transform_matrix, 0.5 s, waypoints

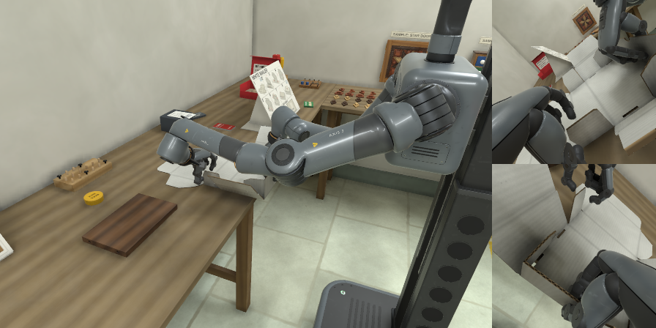R 465 9 812, -33 1 -94, 94 -2 -33, 0, tips 17 28 122, 23 42 122, 6 43 122, -13 48 121. L 663 106 832, 0 -26 -96, 0 96 -26, 24, tips 17 -18 108, 26 -74 109, 6 -44 75, -13 -40 67. Base. Camera 181 955 1395, 32 -82 -47, -93 -38 2
right matrix: 0.017 0.943 -0.332 0.465 1.000 -0.016 0.006 0.009 0.000 -0.332 -0.943 0.812; gripper: 0.000; thumb: 0.017 0.028 0.122; index: 0.023 0.042 0.122; middle: 0.006 0.043 0.122; ring: -0.013 0.048 0.121
left matrix: -1.000 0.002 -0.003 0.663 0.003 0.965 -0.263 0.106 0.002 -0.263 -0.965 0.832; gripper: 0.024; thumb: 0.017 -0.018 0.108; index: 0.026 -0.074 0.109; middle: 0.006 -0.044 0.075; ring: -0.013 -0.040 0.067
base: 0.000 0.000 0.000

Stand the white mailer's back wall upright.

right matrix: 0.019 0.939 -0.343 0.465 1.000 -0.018 0.005 0.008 -0.001 -0.343 -0.939 0.811; thumb: 0.021 0.056 0.111; index: 0.022 0.025 0.112; middle: 0.006 0.034 0.117
left matrix: -1.000 0.003 -0.001 0.664 0.003 0.965 -0.263 0.104 0.000 -0.263 -0.965 0.822; gripper: 0.014; thumb: 0.017 -0.023 0.107; index: 0.026 -0.064 0.109
